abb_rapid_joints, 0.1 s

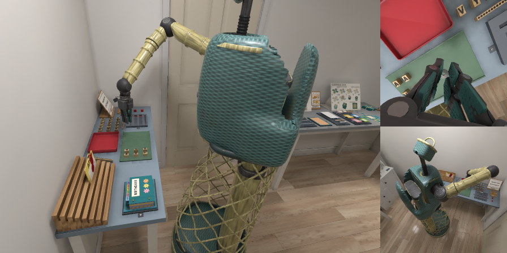R joints 110 22 42 107 -81 -47 -89, 679 -62 961, 1 0 -100, -29 -96 0, 13. Torso joints 825. Base. Camera -16 912 1596, 23 -84 -50, -95 -30 8
MoveAbsJ [109.6,22.3,42.4,107.1,-81.3,-47.4,-89.2], vmax, fine, tool0;
g_MoveTo 13.1;
Set_torso [825.3];
Set_base [0.0,0.0,0.0];

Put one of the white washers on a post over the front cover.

MoveAbsJ [109.6,18.2,43.9,110.6,-83.2,-47.2,-86.7], vmax, fine, tool0;
g_MoveTo 0.0;
Set_base [0.1,0.0,0.0];
